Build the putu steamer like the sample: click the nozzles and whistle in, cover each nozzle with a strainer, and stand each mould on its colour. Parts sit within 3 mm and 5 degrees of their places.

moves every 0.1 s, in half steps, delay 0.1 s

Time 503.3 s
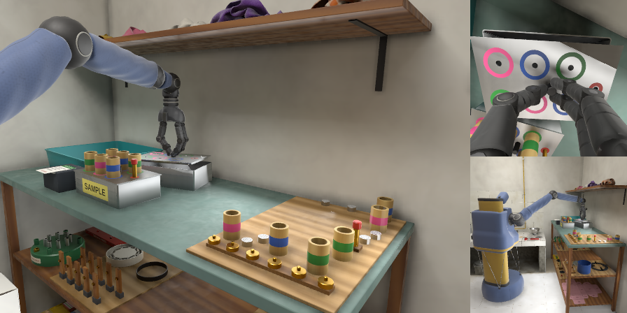C511 R438562575500600499594499465002t500488676i515512677m485512677e398475452

R500492497
hold
hold
hold
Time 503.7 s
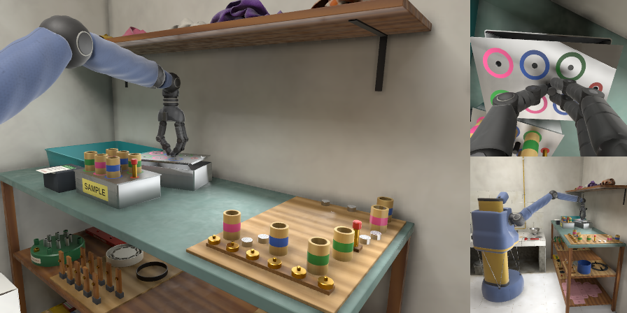C511 R438562576500600500594500465002t500488676i515512677m485512677e398475452

R499490496
R500490494
R500490494
hold
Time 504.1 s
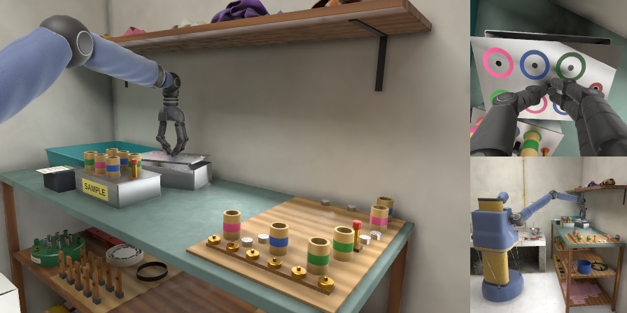C511 R438561575500600500594500465002t500488676i515512677m485512677e398475452

hold
hold
R503502506
R507510516
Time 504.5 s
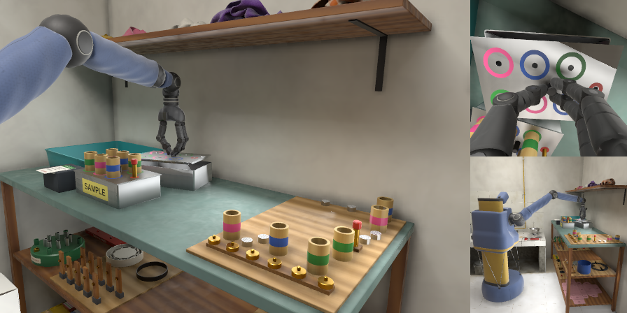C511 R438561575500600500594500465002t500488676i515512677m485512677e398475452

R508516520
R507514518
R503506511
R500504500
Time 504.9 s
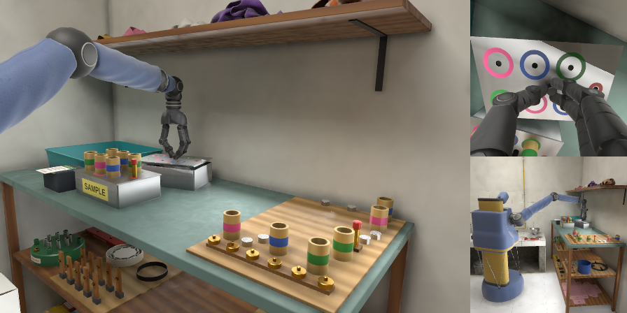C511 R440565580500600499594500465002t500488676i515512677m485512677e399482456

R499502496
R499502496
R500502497501500501500
R499502496
